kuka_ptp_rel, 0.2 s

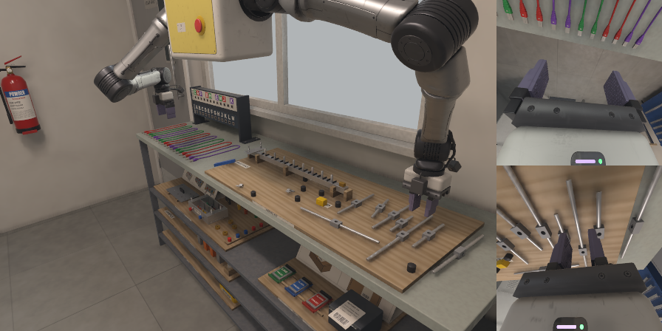R joints -5 77 -50 96 63 -39 24, 240 -539 875, 0 0 -100, -1 -100 0, 30. L joints -51 17 54 117 48 -91 -33, 39 569 991, 0 0 -100, 0 -100 0, 94. Torso joints 558. Base. Camera -559 -888 1337, 54 75 -38, 80 -60 -6

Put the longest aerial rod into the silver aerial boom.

R: PTP_REL {A1 -4.24, A2 2.52, A3 -0.92, A4 3.22, A5 -4.83, A6 3.99, A7 6.56}
